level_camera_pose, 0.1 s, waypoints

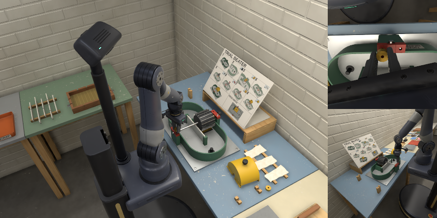R -10 1074 1016, 0 100 0, -66 0 75, 23. Base. Camera 1212, -5 67 74, 100 7 0
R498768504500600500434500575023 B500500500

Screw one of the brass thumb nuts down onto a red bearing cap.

R498771504500600500434500575000
